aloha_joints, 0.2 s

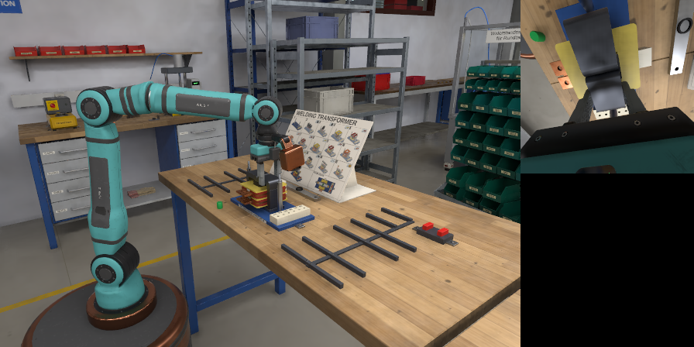R joints 56 0 97 0 83 48, 394 -496 108, 0 0 -100, 97 -25 0, 50. Base. Camera -443 -1233 495, 70 65 -31, 67 -74 -3
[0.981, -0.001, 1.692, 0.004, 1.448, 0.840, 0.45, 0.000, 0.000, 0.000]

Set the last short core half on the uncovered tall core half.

[0.980, 0.000, 1.692, 0.004, 1.448, 0.841, 0.36, 0.000, 0.000, 0.000]
